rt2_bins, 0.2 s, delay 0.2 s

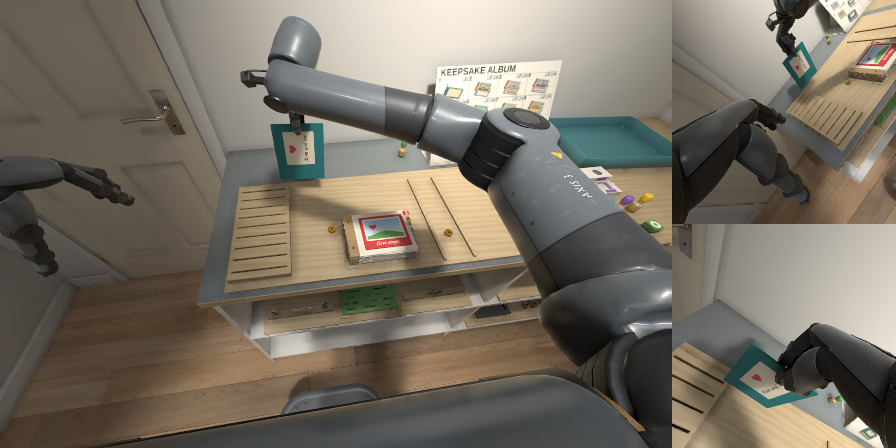R 706 6 231, -1 2 -100, 100 -2 -1, 0, tips 16 41 123, 24 54 124, 6 54 124, -13 42 57. L 373 294 307, 0 0 -100, -94 34 0, 96, tips 17 13 122, 29 -106 123, 6 -107 125, -18 -107 121. Base. Head -8 52. Camera 125 -11 574, 61 -8 -79, -14 -99 0

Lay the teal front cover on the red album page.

0 122 110 133 141 142 109 254 128 128 128 128 128 128 128 128 128 128 128 128 128 128 128 128 128 128 0 128 128 128 128 128 128 128 128 128 128 128 128 128 128 128 128 128
